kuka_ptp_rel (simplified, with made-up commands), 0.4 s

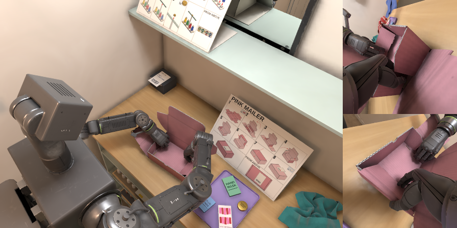R joints 58 4 -79 45 75 -63 -67, 546 -14 904, 13 -34 -93, -20 91 -36, 44, tips 13 9 104, 17 64 105, 3 68 105, -11 64 102, -23 66 92. L joints 18 28 -30 77 66 -55 -86, 509 172 870, 32 3 -95, -8 100 0, 0, tips 13 -34 104, 17 -45 106, 4 -42 104, -10 -40 101, -23 -40 91. Torso joints 903. Base. Camera 31 -453 2052, 42 49 -77, 76 -65 0

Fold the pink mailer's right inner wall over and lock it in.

R: PTP_REL {A1 0.02, A2 -0.54, A3 -0.44, A4 -0.63, A5 -0.81, A6 -0.02, A7 0.51}
R: GRIP(27.8)
R: SET_thumb({thumb_x -0.6, thumb_y -8.4, thumb_z 1.4})
R: SET_index({index_x 0.2, index_y 4.7, index_z -0.3})
R: SET_middle({middle_x 0.0, middle_y 2.0, middle_z 0.0})
L: PTP_REL {A1 0.11, A2 -0.07, A3 -0.01, A4 -0.23, A5 0.07, A6 -0.02, A7 -0.12}
